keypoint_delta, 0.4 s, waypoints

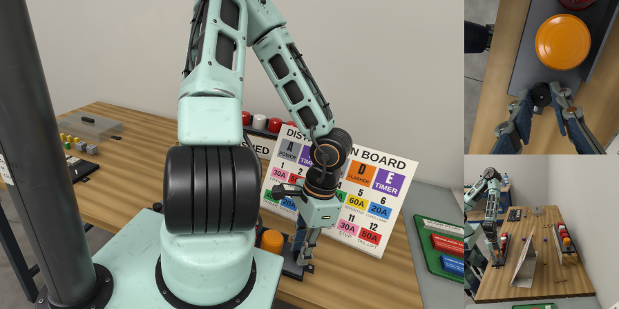R 202 513 458, -1 100 0, -19 0 98, 25. Base. Camera 558, 4 49 87, 100 -8 0

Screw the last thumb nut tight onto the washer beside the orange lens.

R500500501487500507513500489
